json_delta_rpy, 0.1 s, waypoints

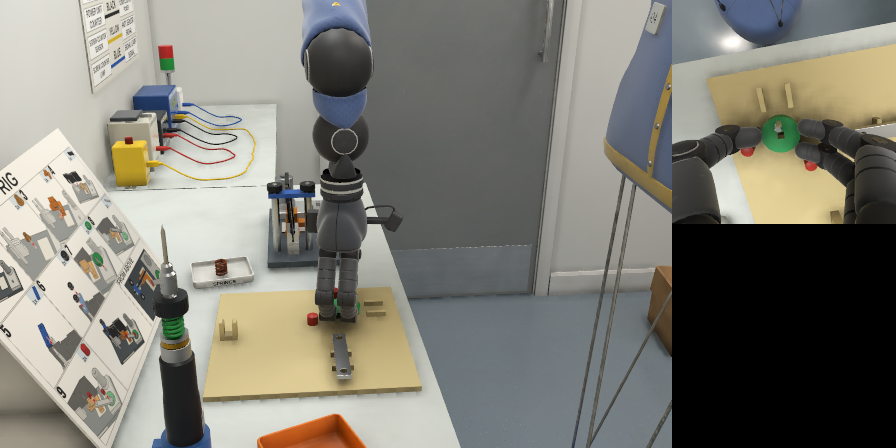R 612 80 15, -1 1 -100, 16 99 1, 39, tips 0 -37 160, 15 25 160, -15 25 161. Camera 622 989 520, 0 -93 -38, -100 0 -1

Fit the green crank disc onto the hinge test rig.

{"arm": {"position": {"x": -0.2, "y": -1.0, "z": 17.7}, "rotation": {"roll": -0.3, "pitch": -0.4, "yaw": 0.4}, "grip": 0.15, "thumb": {"thumb_x": 0.0, "thumb_y": 5.3, "thumb_z": -2.0}, "index": {"index_x": 0.0, "index_y": -1.6, "index_z": -0.2}, "middle": {"middle_x": 0.0, "middle_y": -1.6, "middle_z": -0.3}}}
